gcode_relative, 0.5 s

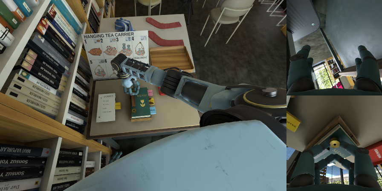R 489 -164 878, -30 -16 -94, 44 -90 1, 18, tips 19 -16 130, 19 19 131, -19 5 127, -19 -5 127. L 184 86 649, 24 -71 -66, 88 -12 46, 112, tips 19 66 131, 19 -66 131, -19 -66 131, -19 66 131. Base. Head -27 60. Camera 112 -30 1530, 44 -23 -87, -46 -89 0

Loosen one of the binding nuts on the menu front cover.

T1 G91 G1 X5.0 Y-5.1 Z0.2 A0.2 B0.2 C25.7 S3.1
